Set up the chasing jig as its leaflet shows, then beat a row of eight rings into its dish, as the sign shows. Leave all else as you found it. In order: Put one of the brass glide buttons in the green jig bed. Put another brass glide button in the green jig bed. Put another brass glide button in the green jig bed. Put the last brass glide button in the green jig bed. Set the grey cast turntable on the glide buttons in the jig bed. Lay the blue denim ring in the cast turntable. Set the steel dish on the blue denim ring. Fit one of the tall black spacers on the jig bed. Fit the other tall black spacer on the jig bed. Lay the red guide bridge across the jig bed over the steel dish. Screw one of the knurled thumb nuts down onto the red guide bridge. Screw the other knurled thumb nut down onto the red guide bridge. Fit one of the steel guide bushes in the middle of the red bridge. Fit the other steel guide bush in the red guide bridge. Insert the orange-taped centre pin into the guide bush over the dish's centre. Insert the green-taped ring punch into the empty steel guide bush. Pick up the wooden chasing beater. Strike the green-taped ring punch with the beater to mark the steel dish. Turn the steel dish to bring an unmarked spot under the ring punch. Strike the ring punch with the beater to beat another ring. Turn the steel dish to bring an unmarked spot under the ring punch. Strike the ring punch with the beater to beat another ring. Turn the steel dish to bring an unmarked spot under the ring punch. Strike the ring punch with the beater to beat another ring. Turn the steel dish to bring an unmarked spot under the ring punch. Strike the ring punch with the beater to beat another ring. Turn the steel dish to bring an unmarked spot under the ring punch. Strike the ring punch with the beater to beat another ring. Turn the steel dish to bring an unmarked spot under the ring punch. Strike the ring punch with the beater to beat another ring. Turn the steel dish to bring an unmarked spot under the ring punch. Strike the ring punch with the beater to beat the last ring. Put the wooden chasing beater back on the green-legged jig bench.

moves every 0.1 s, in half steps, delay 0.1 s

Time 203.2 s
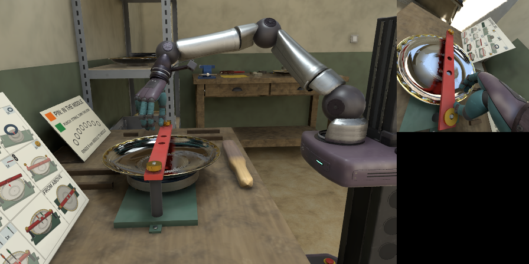C516 R467554458501600500457500410036t518526623i524577625m506576625r490540566l479539559e559487507

R546474546t498494501e549486528
R563486555t501495501
R548494540
R521498516
Rt501499500
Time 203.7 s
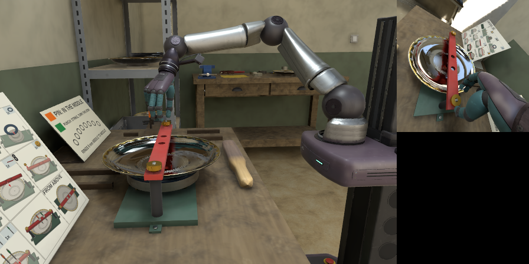C516 R473549467500600500457500410044t514518625i524577625m506576625r490540566l479539559e567485511

hold
hold
R504512500t500506500i500495500m500495500
R504526500
R502528500i500495500m500495500
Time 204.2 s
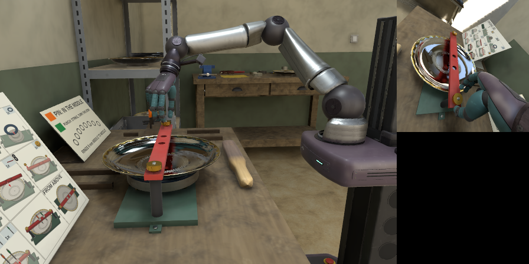C516 R474550467500600500457500410039t515520625i524574625m506574625r490540566l479539559e568485511

R502520500t500505500i500495500m500495500
R502510500t500505500i500495500m500495500
Rt500505500i500495500m500495500
Rt500500499i500495500m500495500
Rt500499500i500495500m501500500
